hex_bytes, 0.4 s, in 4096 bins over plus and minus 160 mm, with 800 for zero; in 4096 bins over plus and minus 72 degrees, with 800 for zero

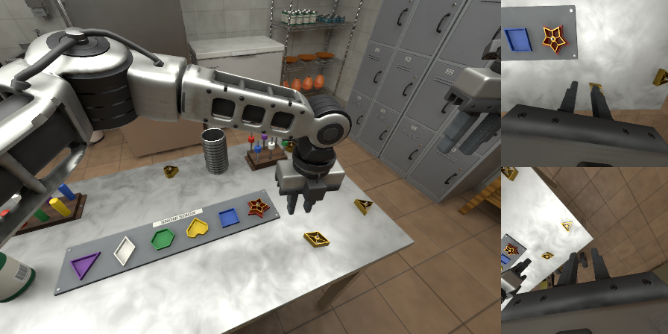R 363 213 284, 0 100 0, 99 0 -13, 26. L 105 358 259, 0 100 0, 99 0 12, 26. Base. Head 3 43. Camera 451, 0 68 73, 100 0 0

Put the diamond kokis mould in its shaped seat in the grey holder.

81280D824800800800C3766B9DC88A80A7FA7BFC3B800800800800800
